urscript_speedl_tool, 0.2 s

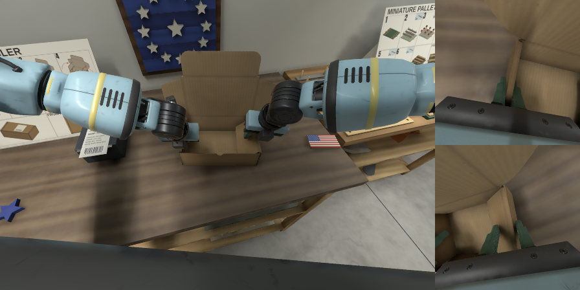R 116 444 378, -16 92 35, 98 17 0, 35. L -110 475 389, 0 88 47, 100 0 0, 9. Base. Head 4 53. Camera 510, 0 79 61, 100 0 0

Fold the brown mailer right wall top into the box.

speedl(in_tool([-0.013, 0.025, 0.085, -0.62, 0.38, -0.26]), a=5) # right
rq_move(179) # right
speedl(in_tool([0.000, 0.000, 0.000, 0.00, 0.00, 0.00]), a=5) # left
rq_move(255) # left
set_base([0.000, 0.000, 0.00])
set_head([0.00, 0.00])
